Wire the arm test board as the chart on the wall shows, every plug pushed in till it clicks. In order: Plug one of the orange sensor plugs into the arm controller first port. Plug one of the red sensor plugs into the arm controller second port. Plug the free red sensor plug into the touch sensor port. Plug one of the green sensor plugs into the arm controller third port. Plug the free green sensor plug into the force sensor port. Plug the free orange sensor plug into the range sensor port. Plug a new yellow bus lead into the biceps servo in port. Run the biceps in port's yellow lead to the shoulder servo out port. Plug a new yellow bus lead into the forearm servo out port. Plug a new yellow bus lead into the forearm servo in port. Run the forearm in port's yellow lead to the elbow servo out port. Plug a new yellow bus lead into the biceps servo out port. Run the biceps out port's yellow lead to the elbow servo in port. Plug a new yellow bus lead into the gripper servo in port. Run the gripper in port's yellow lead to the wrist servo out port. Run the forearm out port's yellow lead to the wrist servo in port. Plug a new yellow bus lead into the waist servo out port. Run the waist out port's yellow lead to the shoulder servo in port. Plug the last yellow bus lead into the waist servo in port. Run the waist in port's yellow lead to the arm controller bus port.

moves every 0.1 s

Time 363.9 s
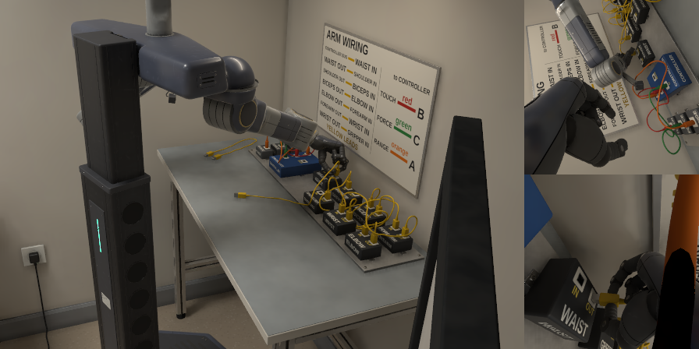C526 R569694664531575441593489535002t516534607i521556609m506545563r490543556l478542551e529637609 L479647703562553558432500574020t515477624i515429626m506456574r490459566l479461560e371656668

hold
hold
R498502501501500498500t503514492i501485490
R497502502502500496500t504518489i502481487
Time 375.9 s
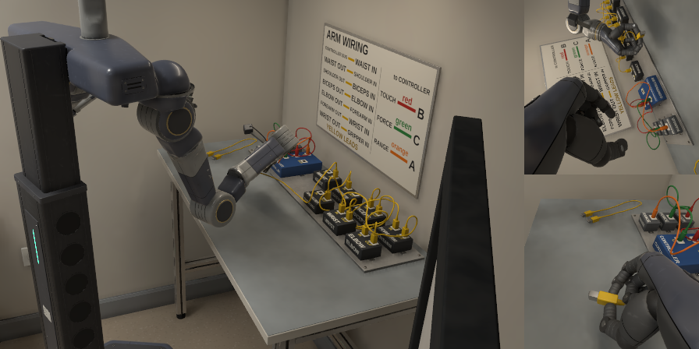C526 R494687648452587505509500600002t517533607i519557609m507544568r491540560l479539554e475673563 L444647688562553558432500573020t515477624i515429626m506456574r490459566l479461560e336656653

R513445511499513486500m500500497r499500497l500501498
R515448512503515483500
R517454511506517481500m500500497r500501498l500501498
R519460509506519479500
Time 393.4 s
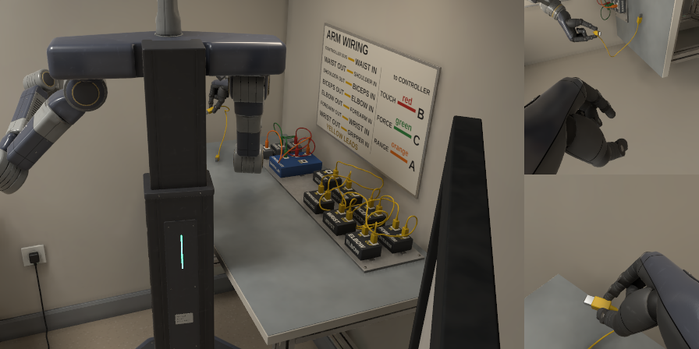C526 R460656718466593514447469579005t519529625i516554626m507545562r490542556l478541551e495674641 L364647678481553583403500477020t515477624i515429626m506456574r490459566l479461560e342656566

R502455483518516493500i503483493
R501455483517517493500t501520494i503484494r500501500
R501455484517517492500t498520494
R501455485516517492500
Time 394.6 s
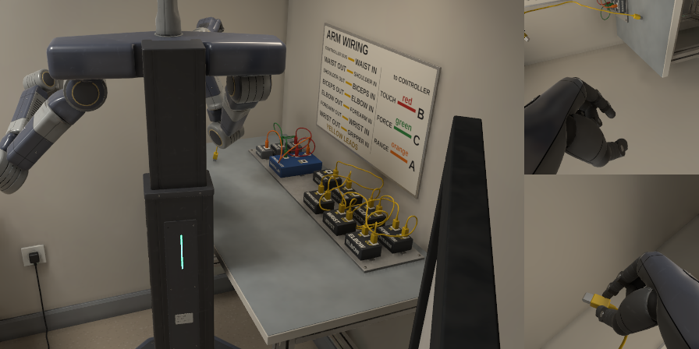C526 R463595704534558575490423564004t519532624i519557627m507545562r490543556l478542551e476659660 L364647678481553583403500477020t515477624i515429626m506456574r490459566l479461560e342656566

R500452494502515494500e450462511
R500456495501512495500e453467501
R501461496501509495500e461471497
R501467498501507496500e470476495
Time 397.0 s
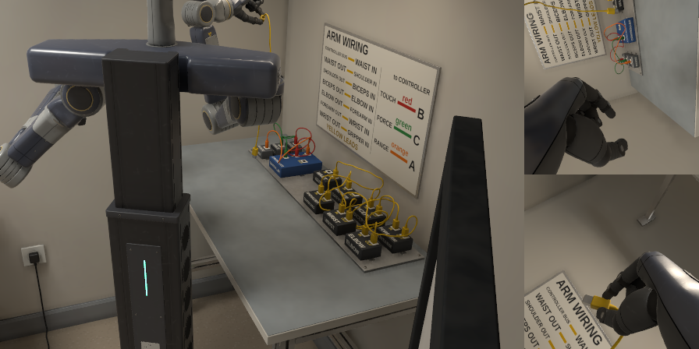C526 R501569663573553544518423562005t517530625i519555627m507545562r490543556l478542551e474636631 L400647673510553584401500511020t515477624i515429626m506456574r490459566l479461560e341656576

hold
hold
hold
Rt503519494i501480492
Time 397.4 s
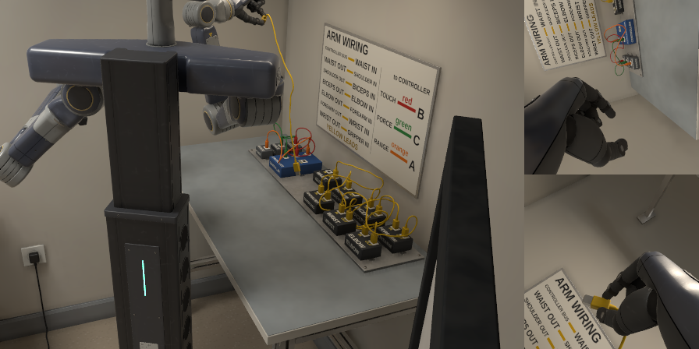C526 R501570664573553543519424562005t517530625i519555627m507545562r490543556l478542551e475636629 L400647674510553584401500512020t515477624i515429626m506456574r490459566l479461560e341656576

hold
hold
hold
hold
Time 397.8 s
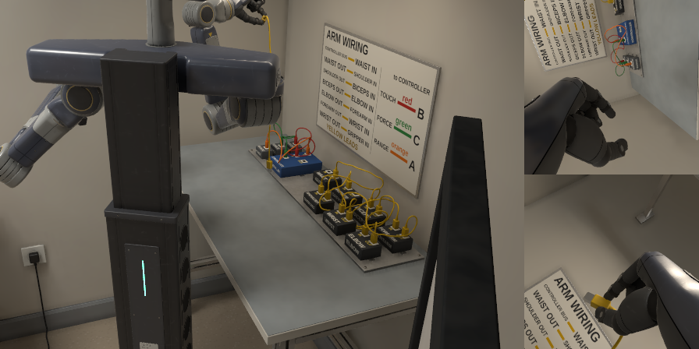C526 R501569663573553543519423561005t519530625i516555626m507545562r490543556l478542551e475636629 L400647673510553584401500512020t515477624i515429626m506456574r490459566l479461560e341656576

hold
hold
Rt499519494i503481492
hold
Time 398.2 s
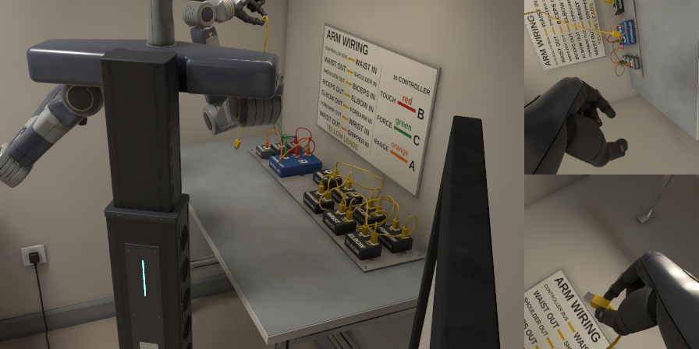C526 R501570663573553543519423562005t519530625i516555626m507545562r490543556l478542551e475636629 L400647673510553584401500512020t515477624i515429626m506456574r490459566l479461560e341656576

hold
hold
hold
hold
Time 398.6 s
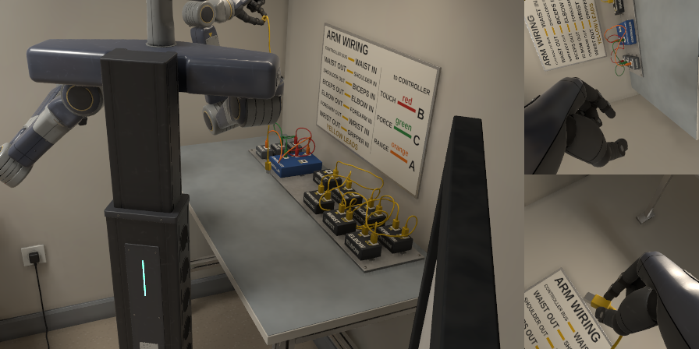C526 R501570663573553543519423562005t519530625i516555626m507545562r490543556l478542551e475636629 L400647673510553584401500512020t515477624i515429626m506456574r490459566l479461560e341656576

R501508498
R502518498500499500500
R503526499t498519494
R503533499500499499500
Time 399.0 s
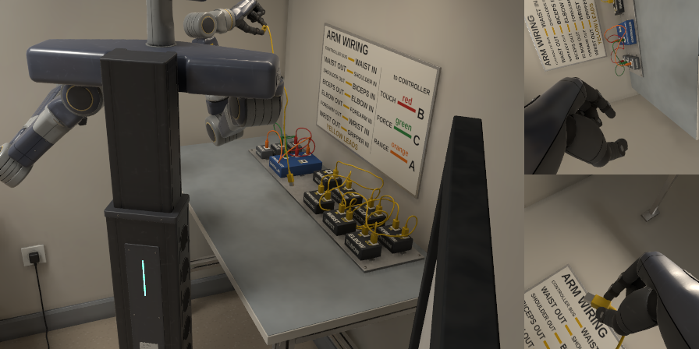C526 R502578663573552544518423562005t518530625i516555626m507545562r490543556l478542551e477643626 L400647673510553584401500512020t515477624i515429626m506456574r490459566l479461560e341656576

R505542499500498499500
R507549499499497499500
R511553500497496499500
R514554501494496500500
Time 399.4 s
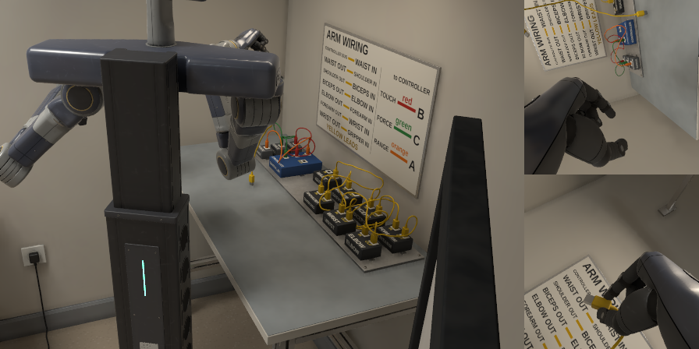C526 R505601663572552546513425565005t516530625i516555626m507545562r490543556l478542551e487663612 L400647673510553584401500512020t515477624i515429626m506456574r490459566l479461560e341656576

R517554502488495500500
R519552504484495500500
R522551505483494500500
R525550505483493499500
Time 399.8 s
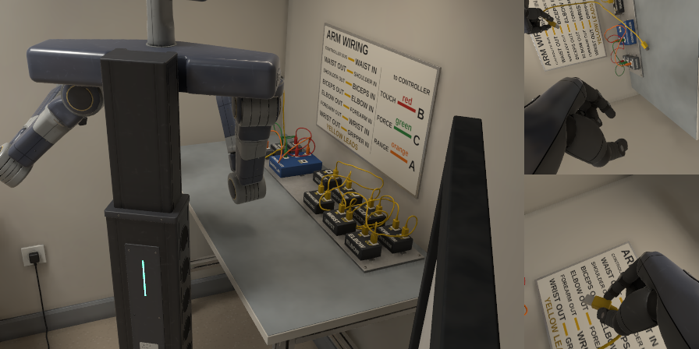C526 R514625665568562538506443582005t516530625i516555626m507545562r490543556l478542551e495674595 L400647673510553584401500512020t515477624i515429626m506456574r490459566l479461560e341656576

R528549505485492497500
R530548506487492496500
R532547506487491496500
R534545507487490495500
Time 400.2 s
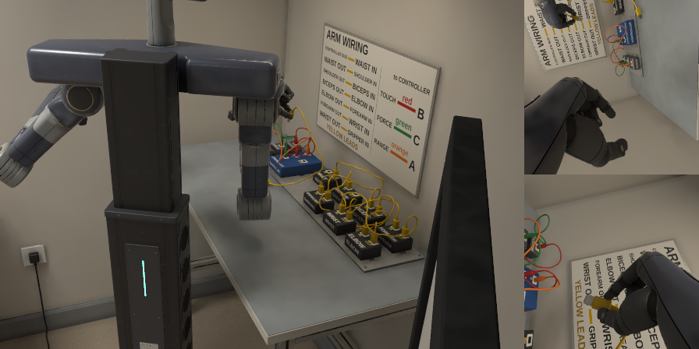C526 R527646668567566533492461592005t516530625i516556626m507545562r490543556l478542551e501679578 L400647673510553584401500512020t515477624i515429626m506456574r490459566l479461560e341656576

R535544508487490494500
R536543508488490493500
R537542509489490493500
R537541509489491493500
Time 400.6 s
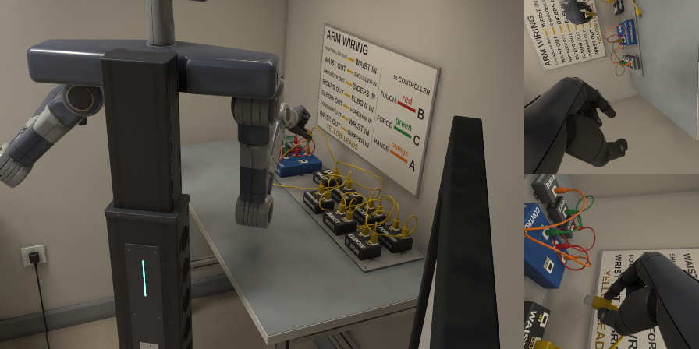C526 R543665672569565531476481595005t516530625i516556626m507545562r490543556l478542551e501680571 L400647673510553584401500512020t515477624i515429626m506456574r490459566l479461560e341656576

R534538509491492493500
R530534508493493494500
R525530507495494495500
R520526506496496496500
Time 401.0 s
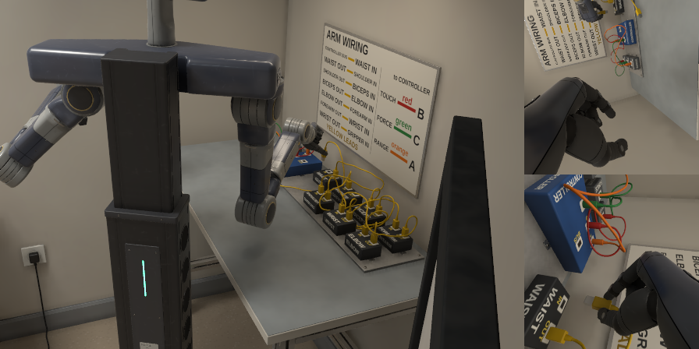C526 R556680676572563531465493594005t515531625i516556626m507545562r490543556l478542551e502680572 L400647673510553584401500512020t515477624i515429626m506456574r490459566l479461560e341656576

R516522505
R512517503
R506509501
hold
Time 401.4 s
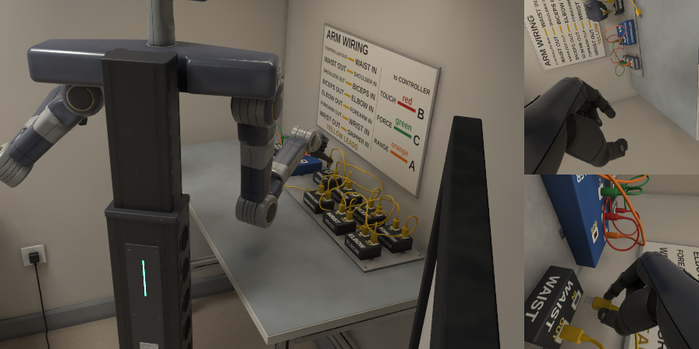C526 R560686677572562531465495593005t515531625i516556626m507545562r490543556l478542551e503680573 L401647673510553584401500512020t515477624i515429626m506456574r490459566l479461560e341656576

R500500499
hold
hold
R502503499500499498500
R503507499500499497500
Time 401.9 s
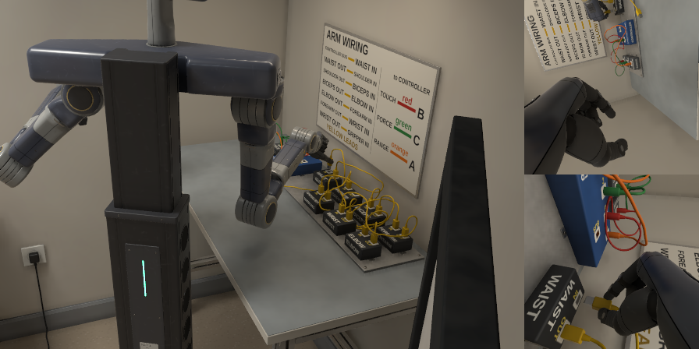C526 R561688677573561531464496593005t515531625i516556626m507545562r490543556l478542551e503680573 L400647673510553584401500512020t515477624i515429626m506456574r490459566l479461560e341656576

R502507499500500498500
R500506499
R499505499
R500504499
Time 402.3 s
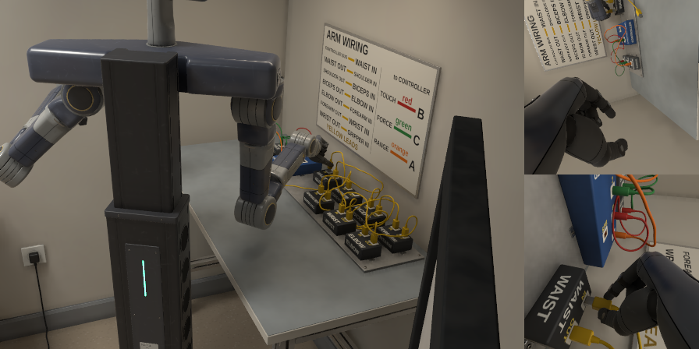C526 R561690677574560531464496593005t515531625i516556626m507545562r490543556l478542551e502680571 L400647673510553584401500512020t515477624i515429626m506456574r490459566l479461560e341656576

R500503499
R499503498t503519494
hold
hold
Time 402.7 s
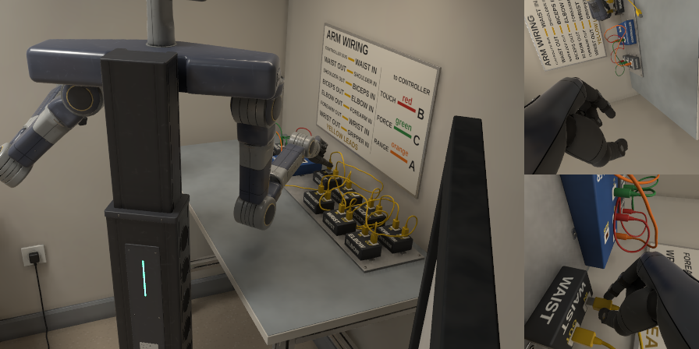C526 R560691677574560531464496593005t514531625i516556626m507545562r490543556l478542551e502680571 L400647673510553584401500512020t515477624i515429626m506456574r490459566l479461560e341656576

hold
R502500499496500508500
R503499499493500516500
R504498499492500519500
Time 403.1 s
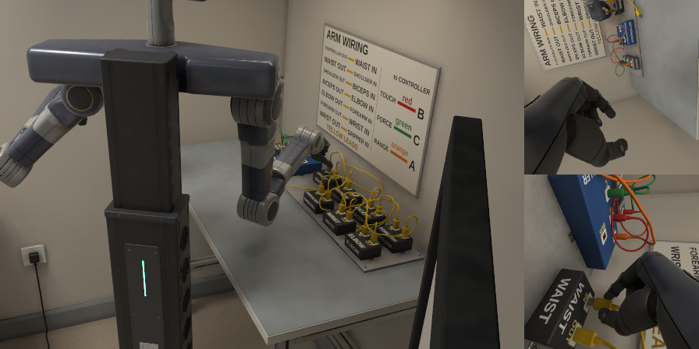C526 R561691677564572527464496593005t514531625i516556626m507545562r490543556l478542551e504679575 L400647673510553584401500512020t515477624i515429626m506456574r490459566l479461560e341656576

R503498499491500520500
R503498500491500520500
R504498500491500519500t505519494
R503499500492500519500
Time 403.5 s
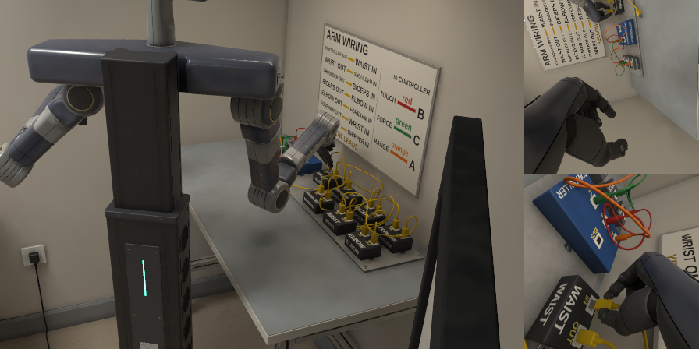C526 R561690677540590517465498594005t514531625i516556626m507545562r490543556l478542551e511676588 L400647673510553584401500512020t515477624i515429626m506456574r490459566l479461560e341656576

R503499499492500518500
R502501499495500511500
R501503499
R500505498
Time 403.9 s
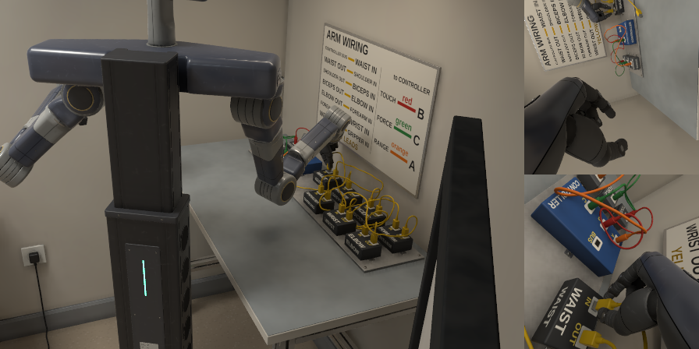C526 R561691677527596512465498594004t515531625i516556626m507545562r490543556l478542551e515673594 L401647673510553584401500512020t515477624i515429626m506456574r490459566l479461560e341656576

R500507499
hold
hold
hold
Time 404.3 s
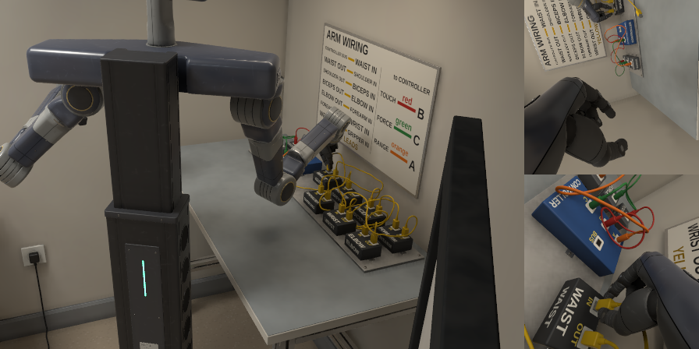C526 R561692677527596512465498594005t515531625i516556626m507545562r490543556l478542551e515673594 L400647673510553584401500512020t515477624i515429626m506456574r490459566l479461560e341656576

R501504498502500501500t505528489i506472486m500500501
R501504497505500503500t506535484i508465481
R501504497507500503500t506536483i508465480
R501504498506500502500t505536483i508463479
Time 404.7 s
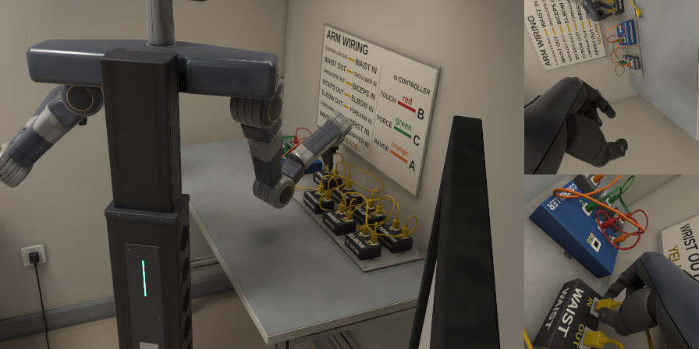C526 R561692677524595519465490593004t515532624i516556626m507545563r490543556l478542551e514674592 L400647673510553584401500512020t515477624i515429626m506456574r490459566l479461560e341656576

R501505498504500502500
R501506499
R501508499500500500500
R500510499
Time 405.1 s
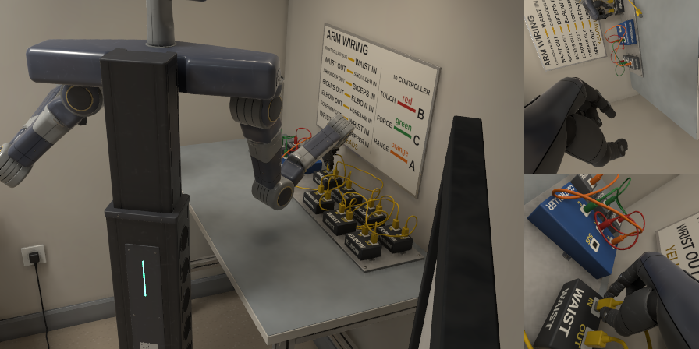C526 R561692677523595522466487593003t513533624i516557627m507545563r490543556l478542551e514674591 L400647673510553584401500512020t515477624i515429626m506456574r490459566l479461560e341656576

R500512498
R501513498
R502514499
R501512498
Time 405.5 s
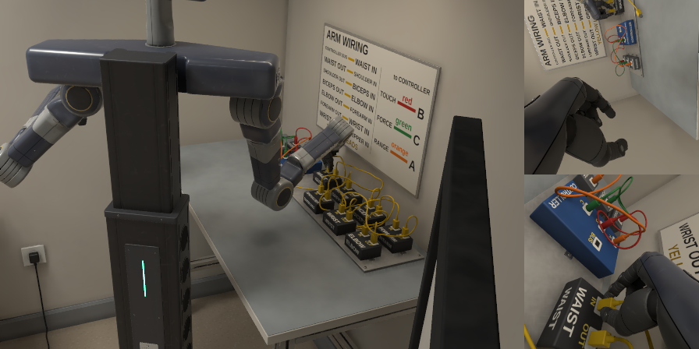C526 R561693677523595522466487593003t513533624i516557627m507545563r490543556l478542551e513675590 L400647673510553584401500512020t515477624i515429626m506456574r490459566l479461560e341656576

R501513498
R502514499
hold
hold
R501506499499500500500t506534485i508461479m500500499
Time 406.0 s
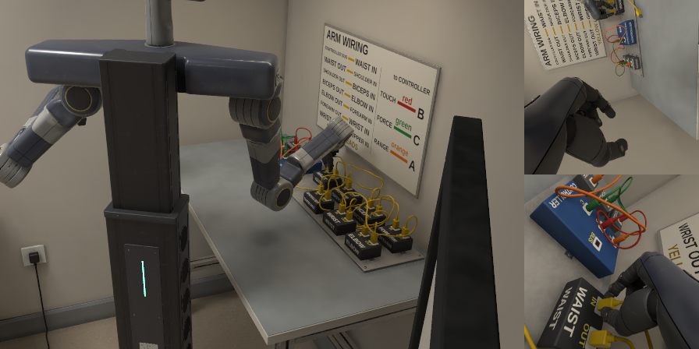C526 R561693676523595523466486593003t512533624i516557627m507545563r490543556l478542551e513675590 L400647673510553584401500512020t515477624i515429626m506456574r490459566l479461560e341656576

R501498499500500500500t506526490i506470486m500500502r500499501l501499501
R501497499t503507498i501493496m500500504r500498504l501498505
R501497498t502492500i499511498m500500507r500499506
R499491496t502490501i499515499m499499509r500499505
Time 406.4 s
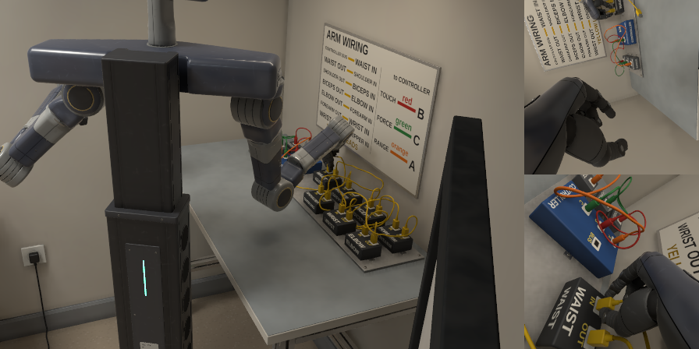C526 R562692676523595522466486593008t514530624i515561625m507544568r490541561l479540556e513675590 L401647673510553584401500512020t515477624i515429626m506456574r490459566l479461560e341656576

R496482495t502489501i500514499r500499503
R492477492t501495500i500507500r500500503l500500502
R489473488500501499500t500499500i500501500r500500502
R483471481499502497500r500500502
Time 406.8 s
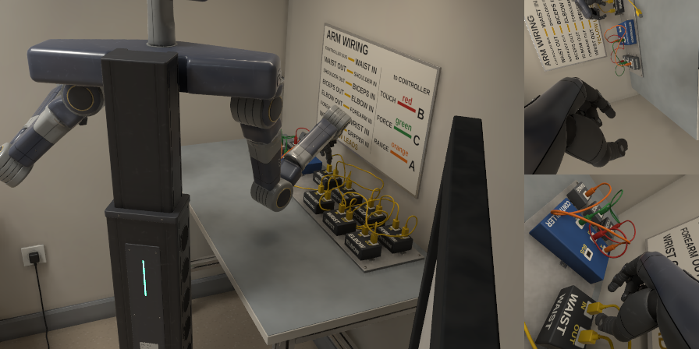C526 R557682672525594522467487593020t515523624i515572625m506543574r490541564l478540558e513675590 L401647673510553584401500512020t515477624i515429626m506456574r490459566l479461560e341656576

R477470475499503494500r500500502l500500502
R471470471498505492500i500499500
R468472469497506491500t500501500r500499501
R467477470497505490500l501499501
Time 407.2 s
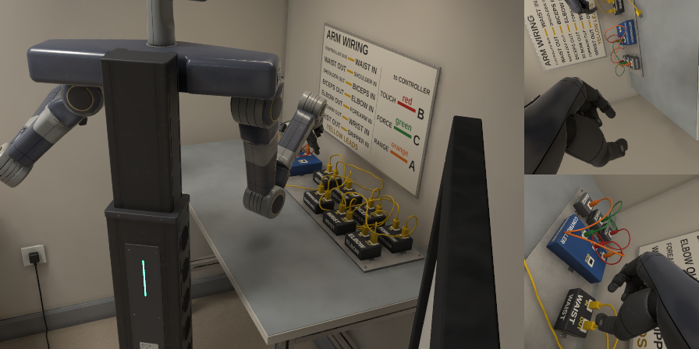C526 R545669659538591517472494596020t515523625i516571625m506543574r490540566l478540559e508677583 L400647673510553584401500512020t515477624i515429626m506456574r490459566l479461560e341656576

R468482473497505491500
R471486477498504493500
R475490482498503494500
R485495490
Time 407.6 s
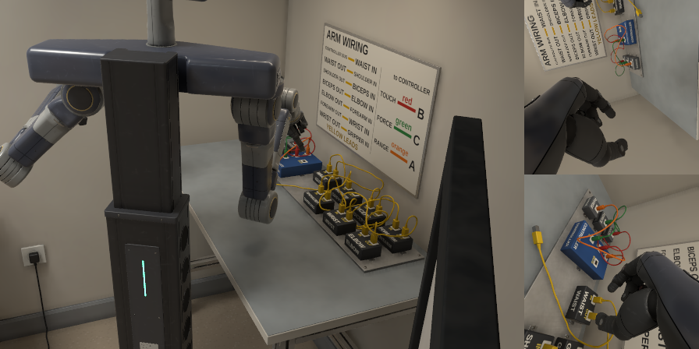C526 R533663651548587512477499597019t515523625i516571625m506543574r490540566l479539560e504679577 L400647673510553584401500512020t515477624i515429626m506456574r490459566l479461560e341656576

R495498497499501499500
hold
hold
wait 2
B500500499
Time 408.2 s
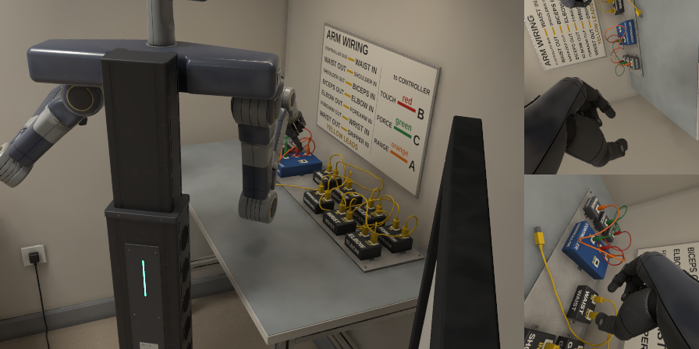C526 R533663650549587511478500598019t515523625i516571625m506543574r490540566l479539560e504679577 L400647673510553584401500512020t515477624i515429626m506456574r490459566l479461560e341656576

B500502495
B501504489
B502506483
B502509478
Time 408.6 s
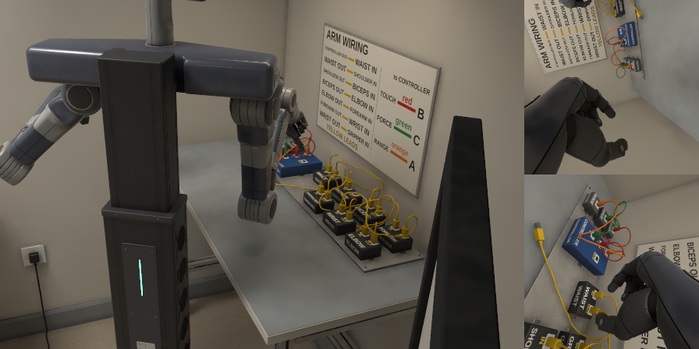C526 R534663648549587510481500598019t515523625i516571625m506543574r490540566l479539560e503679576 L403647675513553584401500515020t515477624i515429626m506456574r490459566l479461560e340656580

B503511473
B503512468
B504514462
B504516457
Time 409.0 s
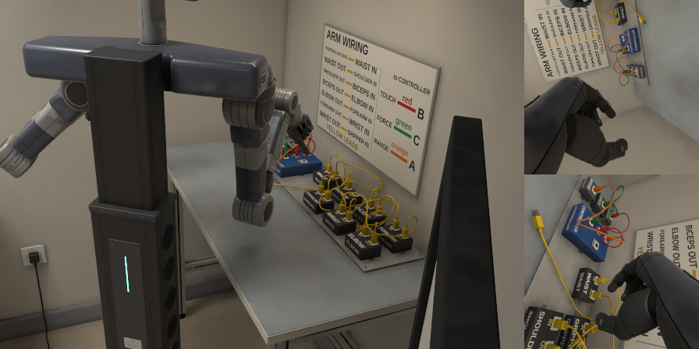C526 R538663641550587505491500600019t515523625i516571625m506543574r490540566l479539560e500679573 L410647681521553582403500525020t515477624i515429626m506456574r490459566l479461560e338656593

B505518452
B505520448
B506521444
B507523439
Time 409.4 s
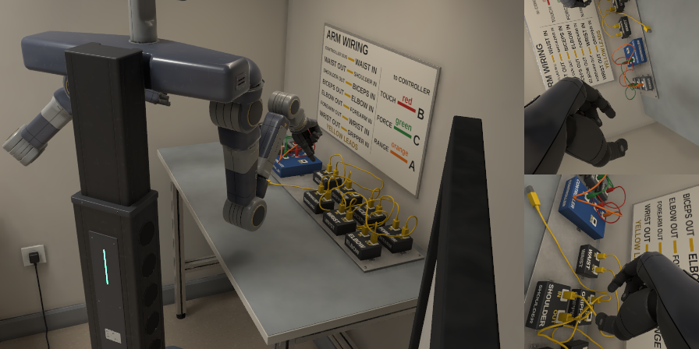C526 R543663629550587497507500600019t515523625i516571625m506543574r490540566l479539560e494679567 L422647688534553578408500540020t515477624i515429626m506456574r490459566l479461560e338656613

B507524435
B507525432
B508526429
B509528426
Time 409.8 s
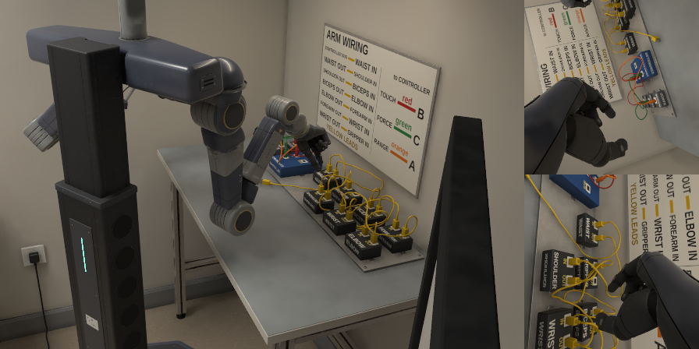C526 R546663612548587486527500596019t515523625i516571625m506543574r490540566l479539560e486679562 L441647695549553569419500558020t515477624i515429626m506456574r490459566l479461560e343656639

B509529424
B509529422
B509530419
B509530418
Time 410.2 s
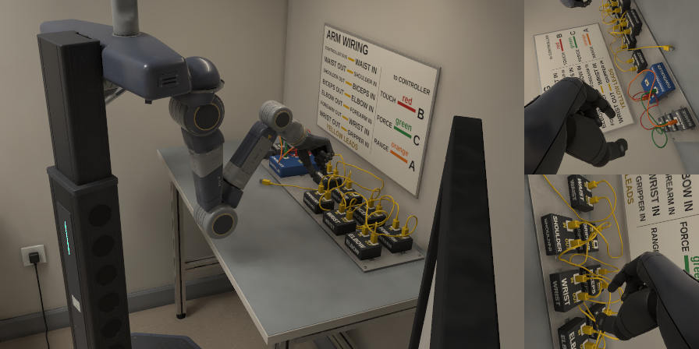C526 R546663593544587475550500587019t515523625i516571625m506543574r490540566l479539560e475679558 L463647699564553555435500576020t515477624i515429626m506456574r490459566l479461560e354656668

B509531417
B510531416
B510531416
B510531416
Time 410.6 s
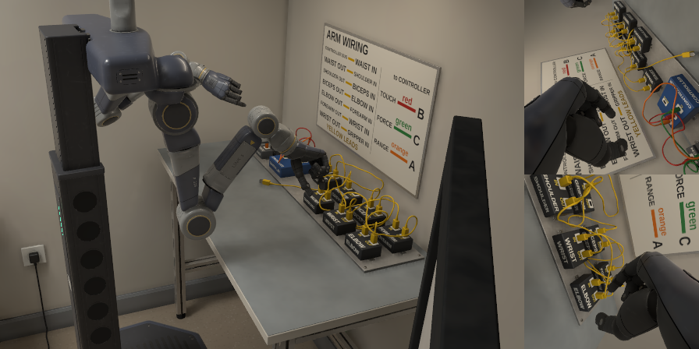C526 R540663572536587465570500571019t515523625i516571625m506543574r490540566l479539560e463679557 L488647696576553537457500590020t515477624i515429626m506456574r490459566l479461560e374656694

B509531417
B509531418
B509530419
B509530420
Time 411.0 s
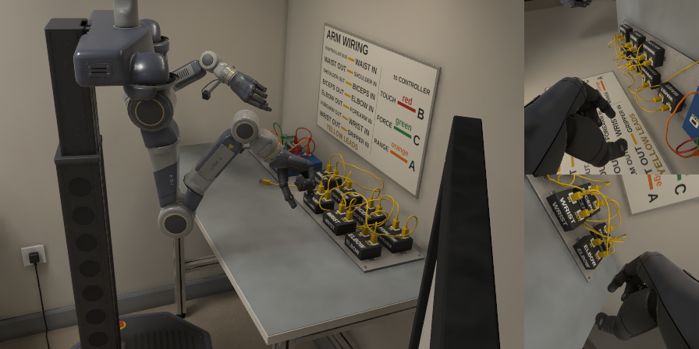C526 R529663554526587457586500551019t515523625i516571625m506543574r490540566l479539560e451679559 L510647687583553516481500598020t515477624i515429626m506456574r490459566l479461560e400656714

B509529422
B509528424
B508527427
B508526430
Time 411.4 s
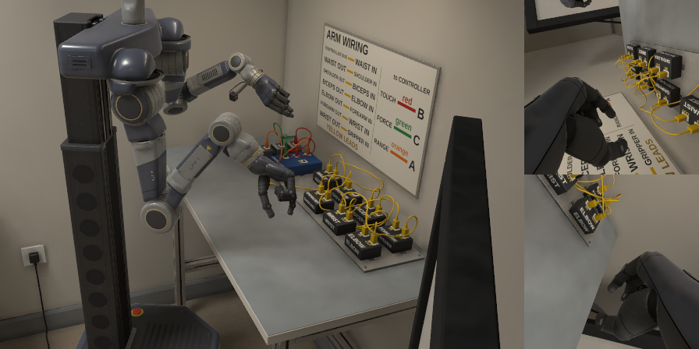C526 R515663541515587452596500529019t515523625i516571625m506543574r490540566l479539560e440679564 L528647674585553496504500600020t515477624i515429626m506456574r490459566l479461560e427656726

B508525433
B507524437
R499500499 B506522441
B506520445
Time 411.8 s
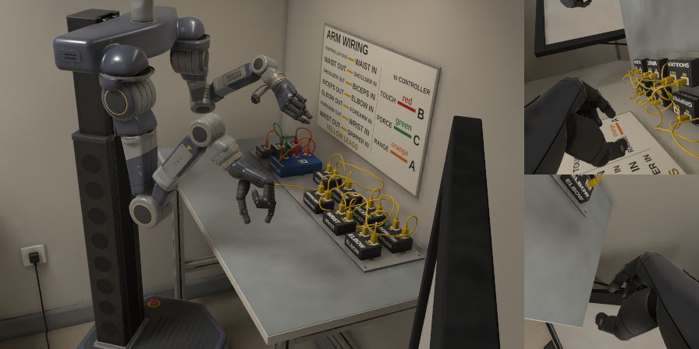C526 R502663532505587450600500510019t515523625i516571625m506543574r490540566l479539560e433679570 L541647661582553480524500597020t515477624i515429626m506456574r490459566l479461560e452656731

B505519449
B504518454
B504516459
B504513464
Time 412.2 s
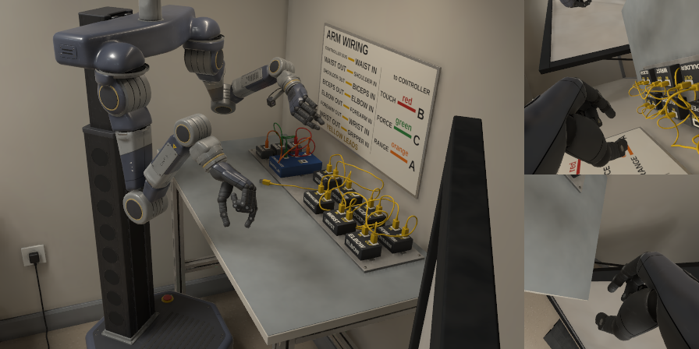C526 R491663528498587450600500495019t515523625i516571625m506543574r490540566l479539560e428679575 L548647649578553468538500593020t515477624i515429626m506456574r490459566l479461560e470656732

B503511469
B502510474
B502508480
B502505486
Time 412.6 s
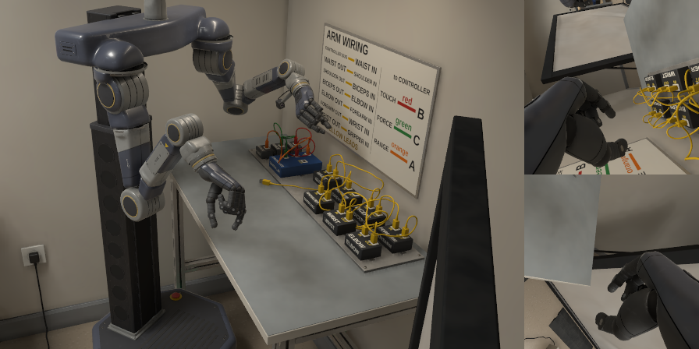C526 R484663526494587450599500487019t515523625i516571625m506543574r490540566l479539560e426679578 L551647642576553462545500589020t515477624i515429626m506456574r490459566l479461560e481656731

B501503491
hold
hold
hold
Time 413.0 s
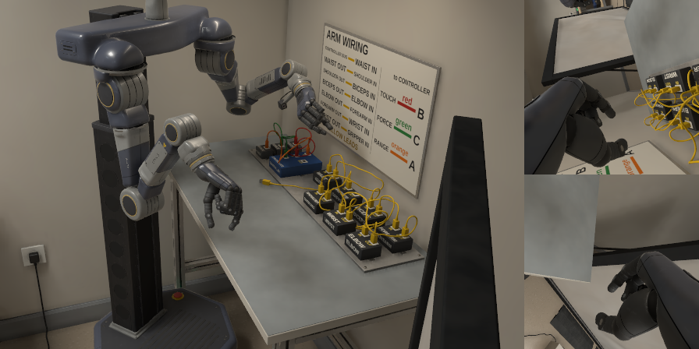C526 R483663525493587450599500486019t515523625i516571625m506543574r490540566l479539560e425679578 L552647640575553460547500588020t515477624i515429626m506456574r490459566l479461560e483656731

R499497501498496500500 L497499501504500506500t500505500i500496500
R500493502496491500500 L495500503508500513500
R501491503495487500500 L492503506511499518500t500504500
R502490504494484500500 L487507509513498522500
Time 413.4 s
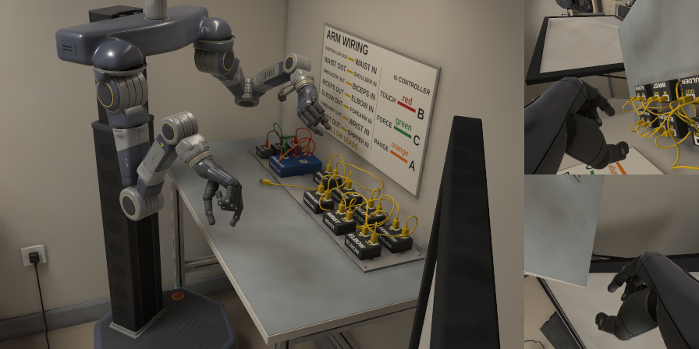C526 R484661526499584446600500498019t515523625i516571625m506543574r490540566l479539560e425679578 L549648642565569467547498589026t515481624i515425626m506456574r490459566l479461560e491647734

R503489505493482499500 L482512512515498527500e528465509
R504489506492480499500 L478517514517498530500e527466506
R505489506492478498500 L476522516518498530500e523474501
R505489507492477497500 L476526517518497531500e519482497
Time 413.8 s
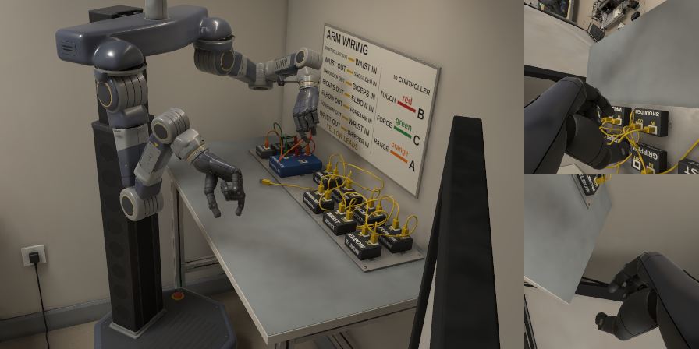C526 R487656528518577439596500528019t515523625i516571625m506543574r490540566l479539560e425679577 L539657650529595491545495589026t515482624i515425626m506456574r490459566l479461560e502634736

R505489507492477496500 L475529518517497531500e515489495
R505490506492477496500 L475532518517497530500e512496494
R505491506492477495500 L475535518517496529500e509502493
R505491505493478494500 L476538517516496528500e506507492
